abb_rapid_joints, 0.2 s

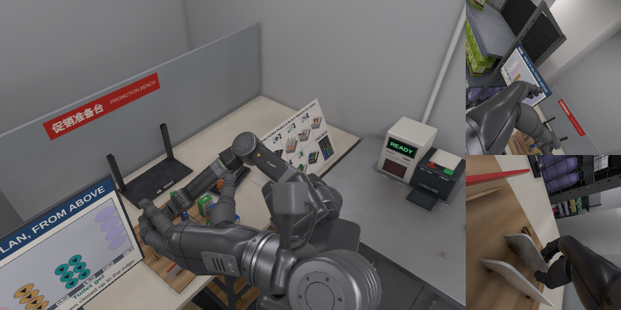R joints 93 32 -125 82 65 -12 -8, 606 -138 931, 52 -15 -84, 29 96 0, 20, tips 15 29 125, 24 65 125, 6 65 125, -10 40 66, -22 39 59. L joints 25 131 68 97 -57 87 -49, 141 183 1667, 64 -75 -18, -74 -66 11, 96, tips 15 12 123, 21 -106 124, 4 -106 125, -13 -107 122, -28 -104 102. Torso joints 378. Base. Camera -58 431 1999, 35 -68 -65, -91 -41 -6
T_ROB_R: MoveAbsJ [93.2,32.3,-124.9,82.0,65.3,-12.0,-8.5], vmax, fine, tool0;
T_ROB_R: g_MoveTo 20.4;
T_ROB_R: Set_thumb [15.1,29.4,124.7];
T_ROB_R: Set_index [23.7,64.9,125.3];
T_ROB_R: Set_middle [6.4,64.8,125.5];
T_ROB_R: Set_ring [-10.1,39.9,66.1];
T_ROB_R: Set_little [-21.7,38.7,59.5];
T_ROB_L: MoveAbsJ [25.1,131.2,68.4,96.9,-57.4,86.6,-49.3], vmax, fine, tool0;
T_ROB_L: g_MoveTo 96.0;
T_ROB_L: Set_thumb [15.0,12.0,123.1];
T_ROB_L: Set_index [21.1,-105.7,124.2];
T_ROB_L: Set_middle [4.0,-106.2,125.3];
T_ROB_L: Set_ring [-12.5,-106.9,121.6];
T_ROB_L: Set_little [-28.1,-104.4,102.2];
Set_torso [377.7];
Set_base [0.0,0.0,0.0];

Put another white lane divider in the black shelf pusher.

T_ROB_R: MoveAbsJ [93.4,32.0,-125.3,81.8,65.5,-11.9,-9.0], vmax, fine, tool0;
T_ROB_R: g_MoveTo 20.2;
T_ROB_R: Set_thumb [15.2,29.1,124.7];
T_ROB_R: Set_middle [6.3,64.5,125.4];
T_ROB_R: Set_ring [-10.1,40.2,65.9];
T_ROB_R: Set_little [-21.4,38.6,59.4];
T_ROB_L: Set_thumb [15.0,11.9,123.1];
T_ROB_L: Set_middle [3.9,-106.2,125.3];
Set_base [0.0,0.1,0.0];
